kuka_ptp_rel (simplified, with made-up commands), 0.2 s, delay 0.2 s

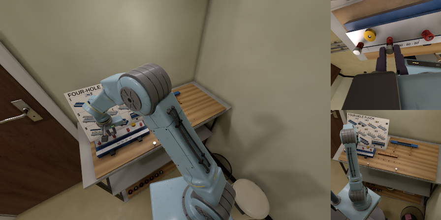R joints -40 33 8 97 -19 58 14, 426 382 112, -2 3 -100, 33 -94 -4, 16. Torso joints 472. Head -12 45. Camera 20 168 642, 69 -14 -71, -20 -98 0

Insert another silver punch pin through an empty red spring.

PTP_REL {A1 -0.03, A2 0.38, A3 -0.02, A4 0.36, A5 0.19, A6 -0.90, A7 0.34}
GRIP(0.0)
